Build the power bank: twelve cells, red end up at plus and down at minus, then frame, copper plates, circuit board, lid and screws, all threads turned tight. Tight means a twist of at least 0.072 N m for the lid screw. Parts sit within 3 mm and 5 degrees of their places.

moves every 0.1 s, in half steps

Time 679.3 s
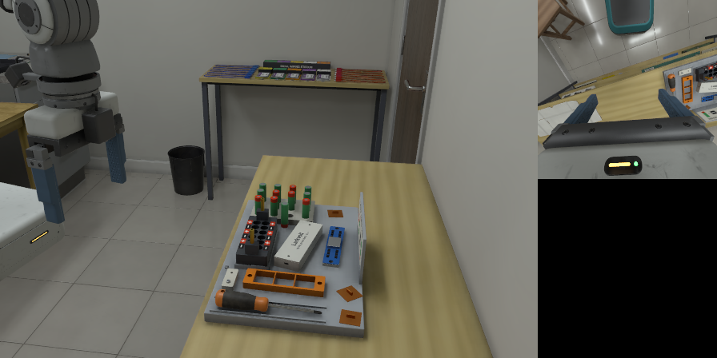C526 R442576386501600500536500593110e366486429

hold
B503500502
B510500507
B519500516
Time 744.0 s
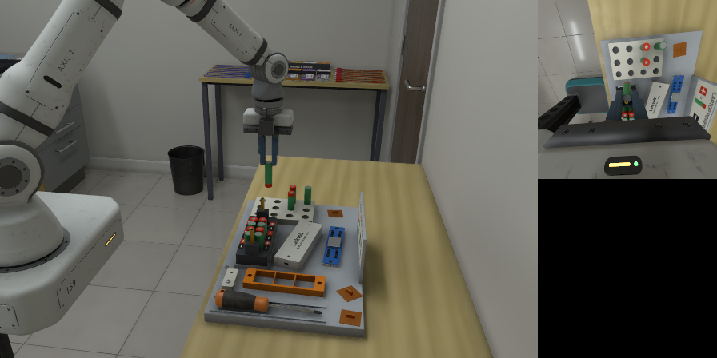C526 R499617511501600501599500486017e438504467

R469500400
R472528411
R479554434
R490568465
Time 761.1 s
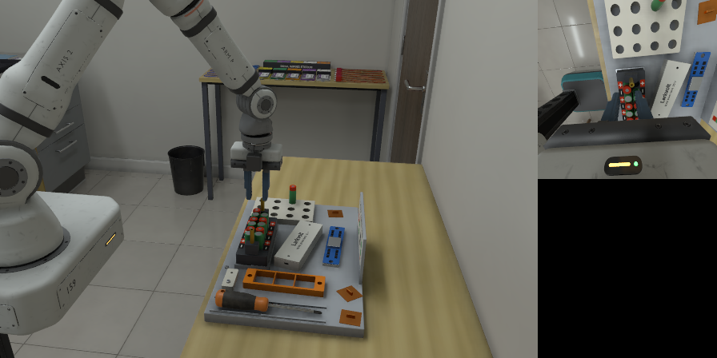C526 R493630497500600500599500486027e440504463

R531436548
R544476567
R548514579
R549536581
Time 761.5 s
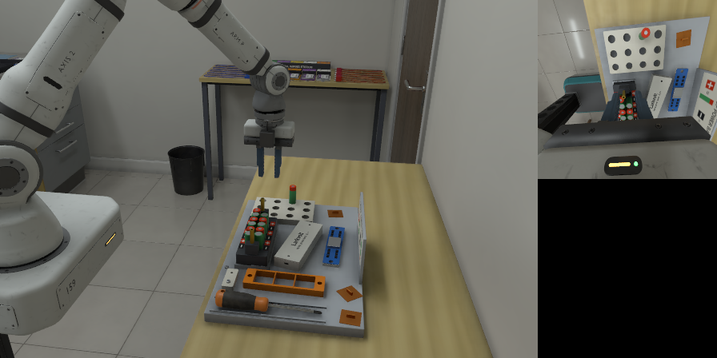C526 R502623509500600500599500486027e442508468

R549540581
R548540579
R547540576
R539540563
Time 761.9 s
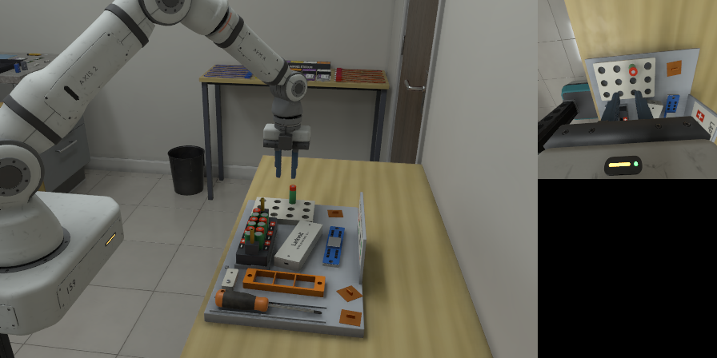C526 R512631526499600500599501486027e451522479

R528540545
R515534524
R505524510
R501512503
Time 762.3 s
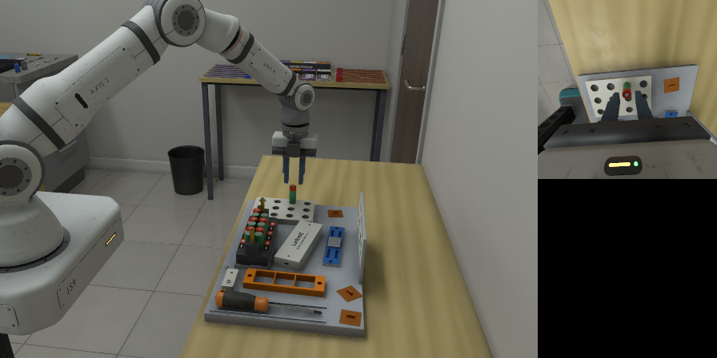C526 R516639532500600500599500486027e455531484

hold
hold
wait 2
R498506499
R497512497
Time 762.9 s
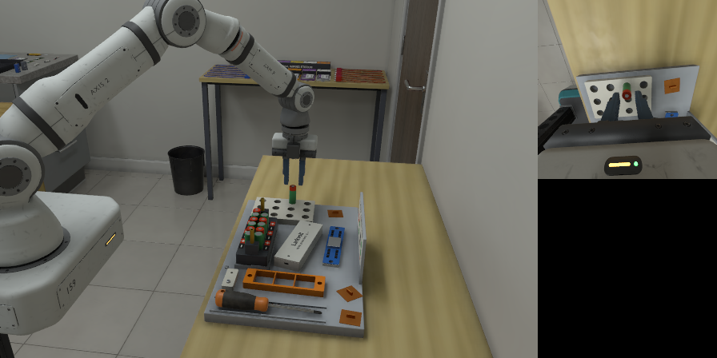C526 R516639532500600500599500486027e455531484

R499514497
R500512500
R500508500
hold
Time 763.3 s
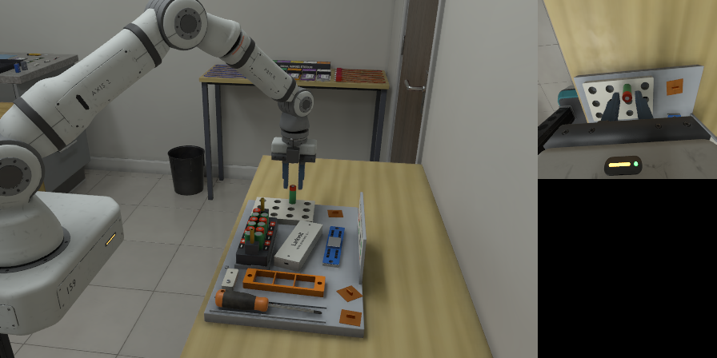C526 R516642532500600500599500486027e456532484

hold
R500498500500500500486
hold
hold
hold
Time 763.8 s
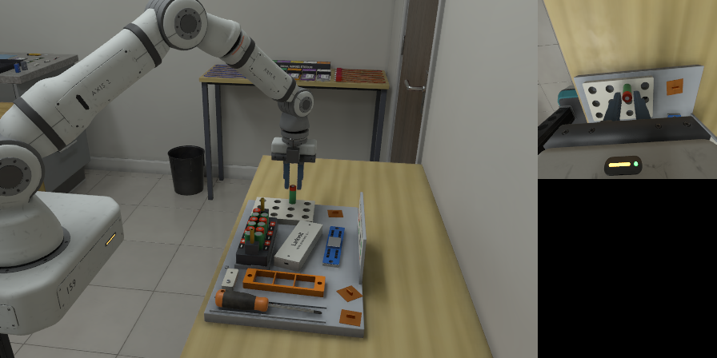C526 R516642532500600500599500486018e456532484

hold
hold
R500496500
R500484500
R499466497
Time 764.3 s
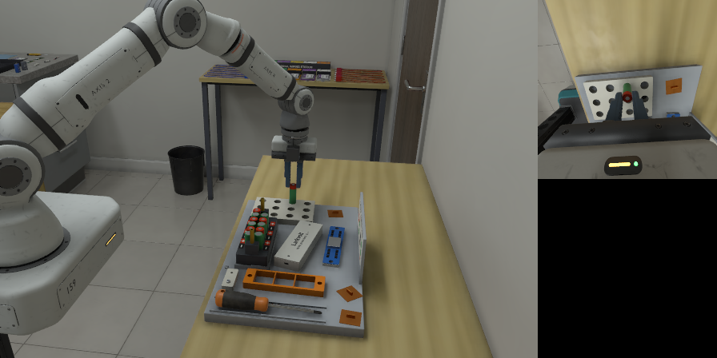C526 R516640532500600500599500486017e455532484

R495440490
R488420477
R477418453
R468430429
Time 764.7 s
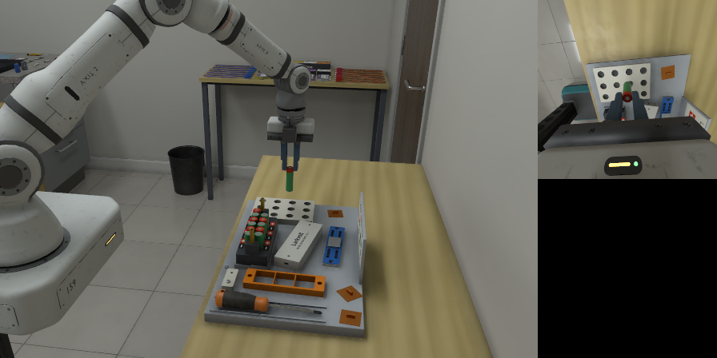C526 R512625525500600500599500486017e450521478

R463436419
R461436418
R461436418
R462442416
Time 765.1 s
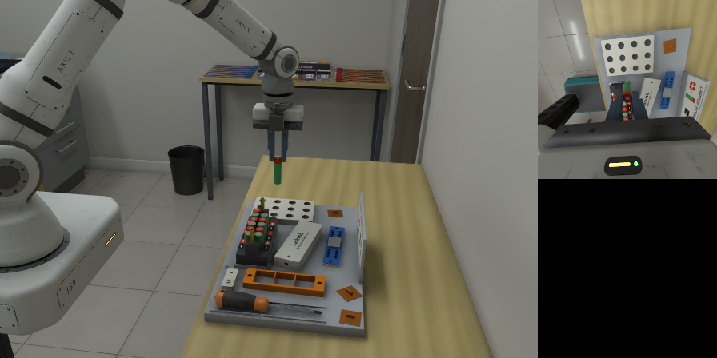C526 R504612508500600501599500486017e440505466

R463466419
R466500428
R481550456
R493586483
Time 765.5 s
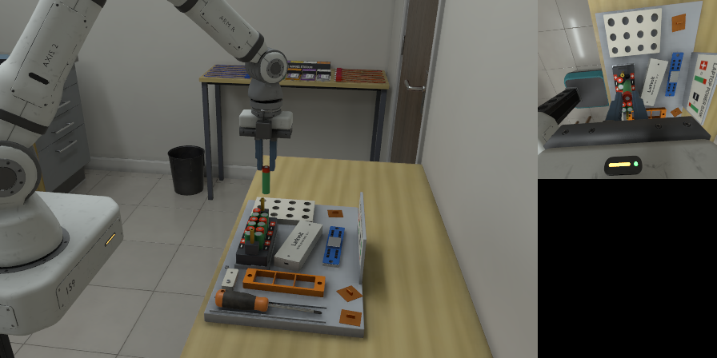C526 R498616496500600500599500486017e435499458

R499594497
R500580500
R498554499
R498534499
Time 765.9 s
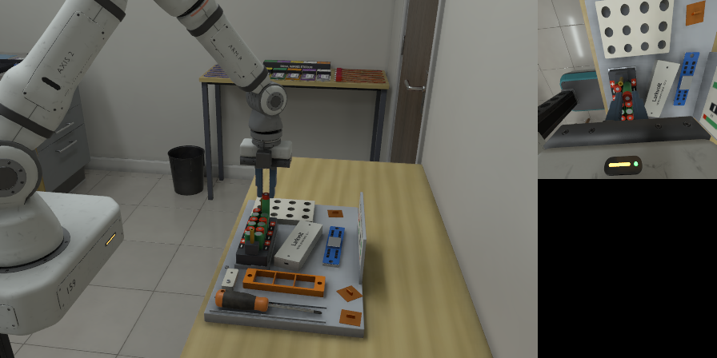C526 R499631496500600500599500486017e442506463

R500514500
R500504500
hold
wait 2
R500502500
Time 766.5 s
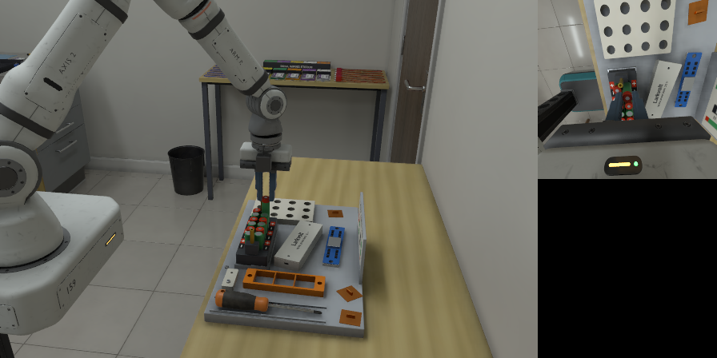C526 R498632496500600500599500486017e443507463

R500506500
R500512500
R500516500
R500522500
